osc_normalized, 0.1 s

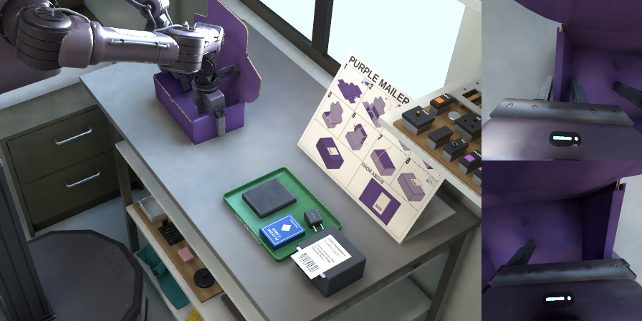R 526 -71 17, 5 -4 -100, -4 -100 3, 110. L 537 114 31, 29 -2 -96, -4 -100 1, 35. Base. Camera -205 -1352 1282, 39 60 -69, 84 -54 1

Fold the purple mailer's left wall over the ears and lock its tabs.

[0.000, 0.000, 0.000, 0.000, 0.000, 0.000, -1.00, 0.002, 0.001, 0.004, -0.005, 0.001, -0.002, 0.99, 0.000, 0.000, 0.000]
